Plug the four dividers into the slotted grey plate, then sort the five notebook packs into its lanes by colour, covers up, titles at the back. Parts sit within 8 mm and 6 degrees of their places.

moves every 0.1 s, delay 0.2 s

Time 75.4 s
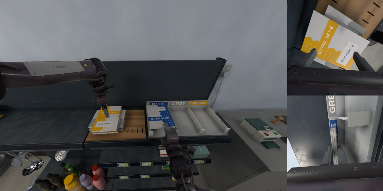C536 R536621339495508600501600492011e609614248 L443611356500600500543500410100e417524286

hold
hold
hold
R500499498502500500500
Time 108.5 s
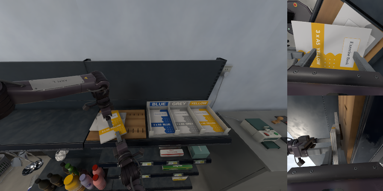C536 R464631332455501589500600499011e565636243 L446623351500600500453500588100e410536288

R548481503501505501500 L494476511e515486501
R557484503500505500500 L497487506
R558485503500505500500 L500496501
R559489503501506501500
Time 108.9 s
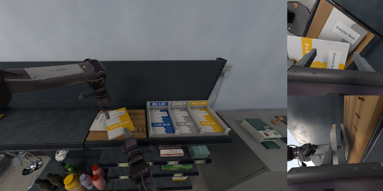C536 R482623333460503592501600497011e578634240 L443613356500600500453500588100e415529288

R563493504501506501500
R566496503500506500500
R567498503500506500500
R567499504501505501500e550460495
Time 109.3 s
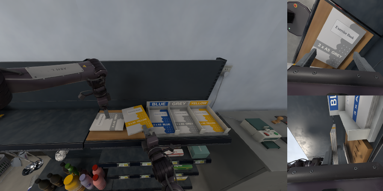C536 R506621335467503594501600497011e593628237 L443614356500600500453500588100e415529288

R567499504501505501500
R568499504500506500500
R567500504500506500500
R567499504500506500500
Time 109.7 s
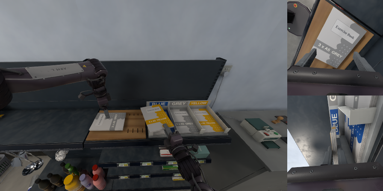C536 R539621337475505597501600495011e620604233 L443613356500600500453500588100e414529288

R567499504500506499500
R567499504500506499500
R568499504501506500500
R568499504501506500500
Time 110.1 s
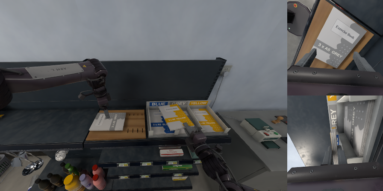C536 R568621339483506598501600494011e631575236 L443613356500600500453500588100e414529288

R568499503500506500500
R568499503500506500500
R564499503500506499500
R551498501501505499500
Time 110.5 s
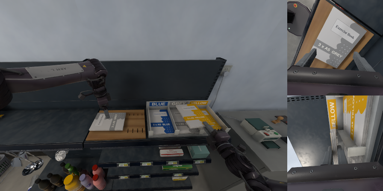C536 R598621341490507599500600493011e631553243 L442613356500600500453500588100e414529287

R537498500501504500500
R519499499
R506498499
hold
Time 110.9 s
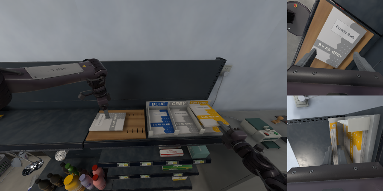C536 R614621343495508600500600492011e630548245 L442613356500600500453500588100e413529287

hold
hold
R499498498502500500500
R499499500502501500500 L499499498500494500500
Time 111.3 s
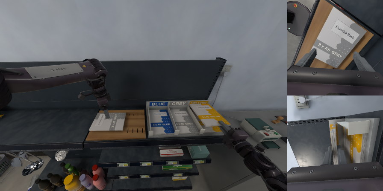C536 R615621343496508600500600492011e630548245 L442613356500600500453500588100e414529287

R499500503502501500500 L499499498500485500500
R498504503 L498500499500477500500e502502502
R498509501 L498500498500471500500e504499502
R499513498 L499500498500469500500
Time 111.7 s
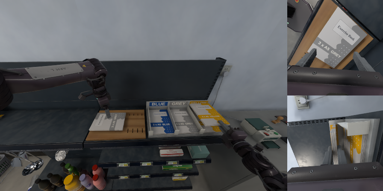C536 R614623344496506600500600494011e631552244 L442614356500600500436500577100e413530288

R499514498 L499500498501469500500e503502502
R499513498 L499499498500469500500e504499501
R499510498 L499499498500469500500
R498507498 L499500499500471500500e503502502
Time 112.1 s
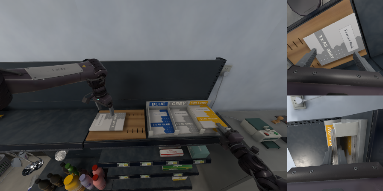C536 R614629344496506600500600494011e632560241 L442613356500600500408500538100e414530287

R498504499 L498500498500474499500e504499501
R499501499 L499499498500481500500
hold
hold
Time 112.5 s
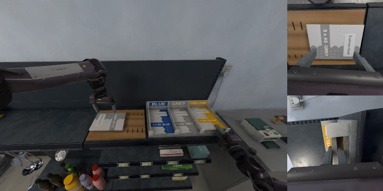C536 R614632344496506600500600494011e632564239 L442613356500600500400500500100e414530288

hold
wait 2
R497498498
R496497498
hold
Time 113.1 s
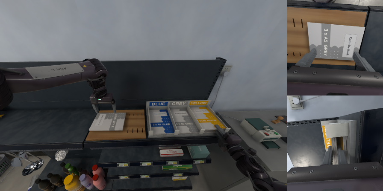C536 R614632344496506600500600494011e632564239 L442613356499600500400499499100e414530288

R499498498
R499498498
hold
R499498499500500500510
R499498499501500500504
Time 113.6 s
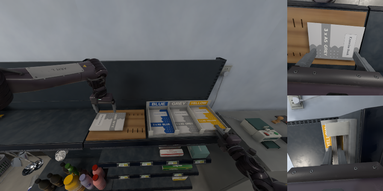C536 R614632344496506600500600494011e632564239 L442613356499600500400499499100e414530288

hold
hold
R499499498
hold
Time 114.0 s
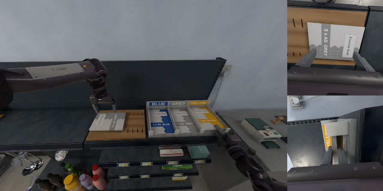C536 R614631344496505600500600495021e632564239 L442613356499600500400499499100e414530288

hold
hold
L498499498
hold
hold
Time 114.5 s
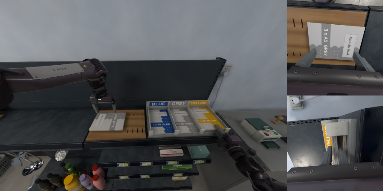C536 R614632344496506600500600494016e632565239 L442613356499600500400499500100e414530288

hold
R499498490 L497510499
R499497482 L494521499
R499496477 L492529498
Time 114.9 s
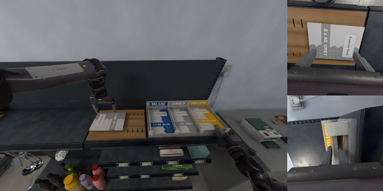C536 R614632342496506600500600494016e632564239 L442615356499600500400499499100e413530288

R497495475500500500510 L491532498
R486495473500499500500 L492529498e499513505
R472496474501497500500 L495522498e500510504
R454498481501495500500 L498517498e501509504
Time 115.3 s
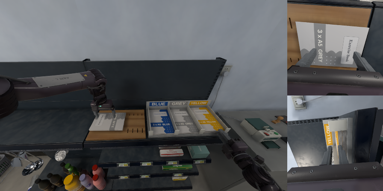C536 R613631333496506600500600494015e632559241 L439627356499600500400499499100e411536289

R439501487501494500500 L498513499e502507503
R433501490501494500500 L499507500
R431501490501493500500 L499502499501501500500
R431502491501492500500 L501502495500509500500
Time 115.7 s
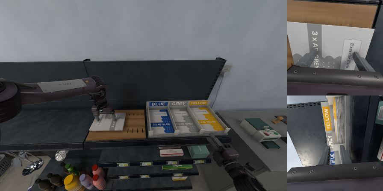C536 R588631326488505599500600495026e632567238 L439634356500600500400500500100e411539291

R432502491501493500500 L503502491500519500500
R431502491501493500500 L505502488500528500500e495502498
R430502490501492500500 L505502486500533500500e496500498
R430502489501492500500 L506502485500534500500e498496498
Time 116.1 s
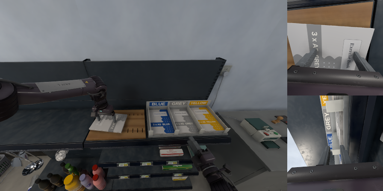C536 R558632322479504598501600496026e628588229 L440634354500600501403500525100e409539290

R431502489501492500500 L507503484500535500500e496500498
R431503490501492500500e468546497 L508502484500535500500e496501498
R431503490501492500500e464544500 L508503484500534501500
R432503490501493500500e460540501 L509503486500529500500
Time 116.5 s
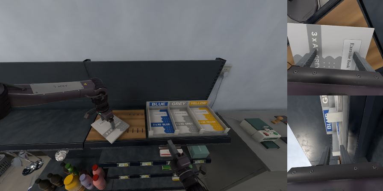C536 R528633318468502595501600498026e616609225 L444634348500600501429500571100e407537288

R432503489500493500500 L507502488499523500500e499500500
R431503490500492500500 L503502492499513500500
R433503492501493501500
R436502496501495500500
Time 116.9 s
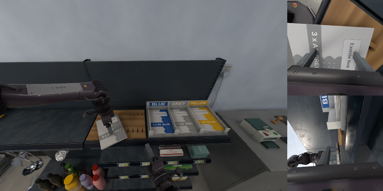C536 R502634314460501592501600499026e601622224 L447634344500600501456499590100e407536287

R440501500500497500500
R453500503
R467500504
R484500502
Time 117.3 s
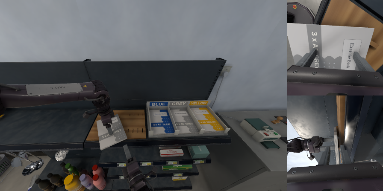C536 R475635313454499589500600501026e579633226 L447634344500600501457499590100e407536287

hold
hold
hold
hold
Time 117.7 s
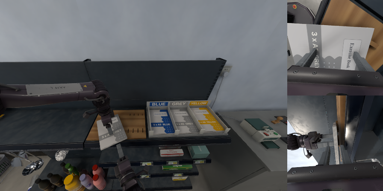C536 R468635314454500589500600500026e571636228 L447634344500600501457499590100e407536287

R501500500
R502501500
hold
hold
R498499508
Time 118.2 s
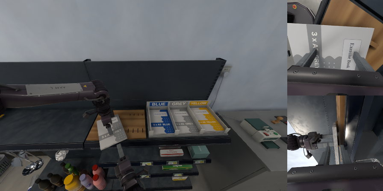C536 R469635314454500589500600500026e571635228 L447634344500600501457499590100e407536287

R495500516
R494500517
R493500515
R493499514
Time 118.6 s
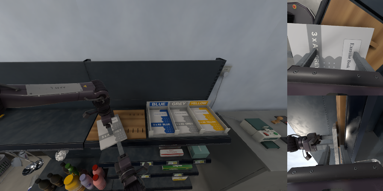C536 R467635319454500589500600500026e568636231 L447634344500600501457499590100e407536287

R494499513
R497500508
R499499501
hold
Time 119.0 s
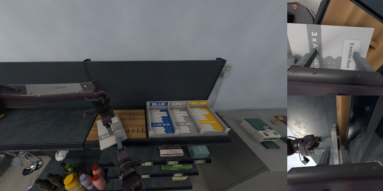C536 R464635325454500589500600500026e565636234 L447634344500600501457499590100e407536287

R500499499500500500474
hold
R501500499
hold
hold
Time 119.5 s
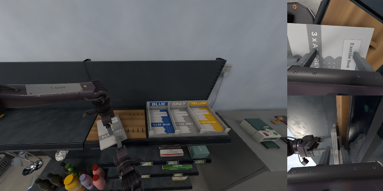C536 R464635325454500589500600500026e565636234 L447634344500600501457499590100e407536287

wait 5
R500498499
hold
hold
R500498499 L500490498
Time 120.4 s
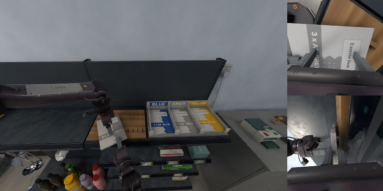C536 R464635325454500589500600500011e565636234 L447634344500600500457500590100e407536287

R501497499 L500477498
R504490499500500500500 L501466498
R511482500500501500500 L501463498
R527479502501503501500 L502465498
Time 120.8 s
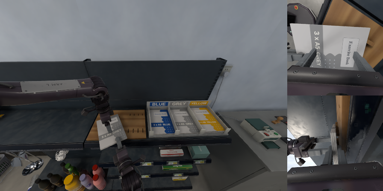C536 R465634325454501589501600499011e566636234 L447626343500600500457500590100e407532284

R543479505501505501500 L502471499
R550480507500507501500 L502484499
R552481507500507501500 L502495499
R554485507500507500500e534491498
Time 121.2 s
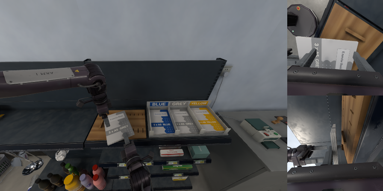C536 R480625327461502592501600498011e575635232 L447614343500600500457500590100e407528282

R557489507500507500500
R560494507500507501500
R563497507500507501500
R564499508501507500500
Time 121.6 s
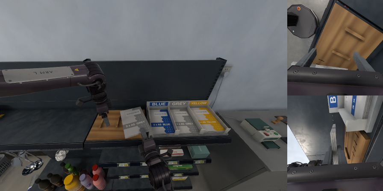C536 R502621330469504595501600496011e587631230 L447614343500600500457500590100e407528282

R563499508501507500500
R563499508500507500500
R563499508500507500500
R562500507500507500500e536457503
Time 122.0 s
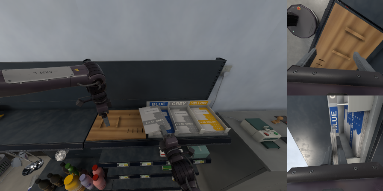C536 R534621335480505598501600495011e611615227 L447614343500600500457500590100e407528282

R562500507500507500500 Le503497500
R561499507500507500500
R557499507500507500500
R545499505500506500500
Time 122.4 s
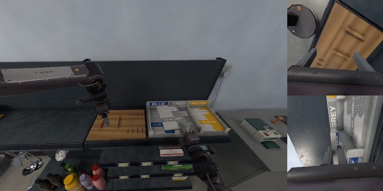C536 R561621339490507599501600493011e626593229 L447614343500600500457500590100e407527282

R532499503
R516499501501502500500
hold
R500499498
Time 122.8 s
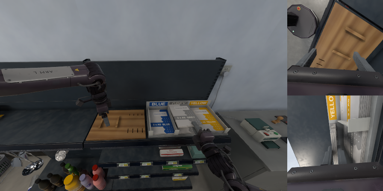C536 R576621341495507600500600493011e631579233 L447614343500600500457500590100e407527282

hold
hold
R499500501
R500502504502501500500
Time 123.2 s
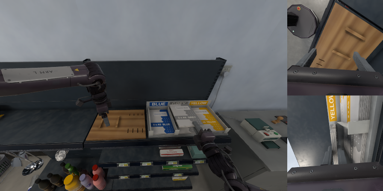C536 R576621341496507600500600493011e631579233 L447614343500600500457500590100e407527282

R500506502
R499511499
R499514498 L499499498
R499513499
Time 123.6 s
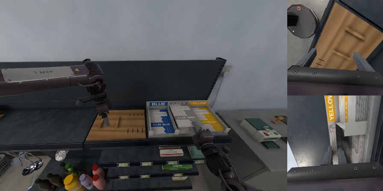C536 R576624342497507600500600493011e629584231 L447614343500600500457500590100e407527282

R499512499
R500510498
R499506498
R499503499
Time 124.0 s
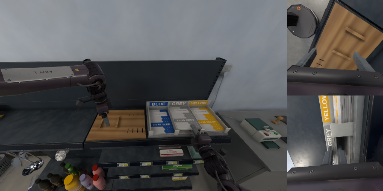C536 R576631343497507600500600493011e627591229 L447614343500600500457500590100e407527282

hold
hold
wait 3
R498498498
hold
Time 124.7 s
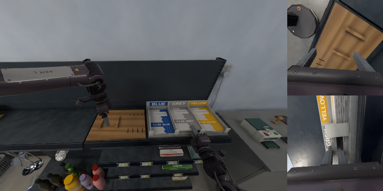C536 R576632343497507600500600493011e626592228 L447614343500600500457500590100e407527282

hold
hold
R499499498500500500510
R499499498500500499504
hold
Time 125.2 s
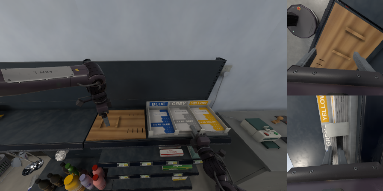C536 R576632342497507600500600493011e626592228 L447614343500600500457500590100e407527282

R500499499501500500500
R500500499
hold
hold
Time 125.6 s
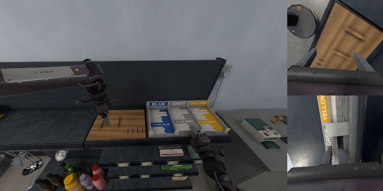C536 R576632343497506600501600494016e626592228 L447614343500600500457500590100e407527282

hold
R499498491
R499497482
R500497477
R500495474
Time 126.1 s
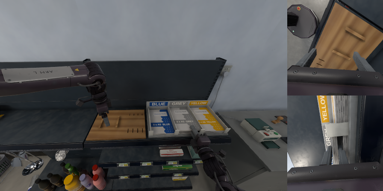C536 R576632340497506600500600494016e627590227 L447614343500600500457500590100e407527282

R500492466
R500489461500500500525
R500489465
R500490473
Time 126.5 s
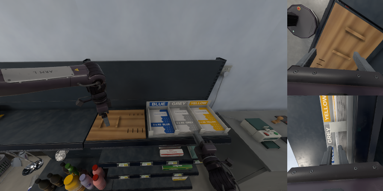C536 R576629327497506600501600494015e630580228 L447613343500600500457500590100e407527282

R500494485
hold
hold
hold
